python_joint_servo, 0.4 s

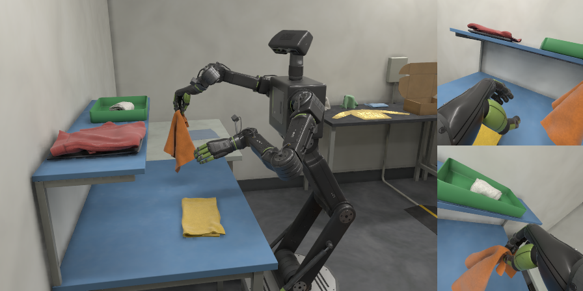R joints 105 17 -88 98 56 -111 110, 540 -68 1178, 25 -6 -97, 77 -60 23, 7, tips 13 36 125, 21 57 126, 4 57 126, -12 51 122, -28 53 109. L joints 48 51 -76 137 -13 -82 138, 467 121 1033, 63 -53 -57, -74 -63 -23, 40, tips 15 -19 124, 21 -74 125, 4 -75 125, -13 -75 122, -28 -77 109. Torso joints 478. Base. Camera 623 1635 1574, -14 -94 -31, -99 16 -1
right.servo_j([1.831, 0.298, -1.535, 1.709, 0.969, -1.932, 1.912])
right.gripper.move(0.007)
right.move_thumb(0.013, 0.036, 0.125)
right.move_index(0.021, 0.057, 0.126)
right.move_middle(0.004, 0.057, 0.126)
right.move_ring(-0.012, 0.051, 0.122)
right.move_little(-0.028, 0.053, 0.109)
left.servo_j([0.833, 0.884, -1.332, 2.396, -0.227, -1.425, 2.409])
left.gripper.move(0.040)
left.move_thumb(0.015, -0.019, 0.124)
left.move_index(0.021, -0.074, 0.125)
left.move_middle(0.004, -0.075, 0.125)
left.move_ring(-0.013, -0.075, 0.122)
left.move_little(-0.028, -0.077, 0.109)
torso.move(0.478)
base.move(0.000, 0.000, 0.000)

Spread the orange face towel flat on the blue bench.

right.servo_j([1.907, 0.192, -1.656, 1.547, 1.096, -1.930, 2.065])
right.gripper.move(0.000)
right.move_thumb(0.015, 0.039, 0.124)
right.move_index(0.021, 0.054, 0.125)
right.move_middle(0.004, 0.057, 0.125)
right.move_little(-0.027, 0.053, 0.109)
left.servo_j([0.822, 0.614, -1.331, 2.338, -0.378, -1.706, 2.510])
left.move_thumb(0.015, -0.020, 0.124)
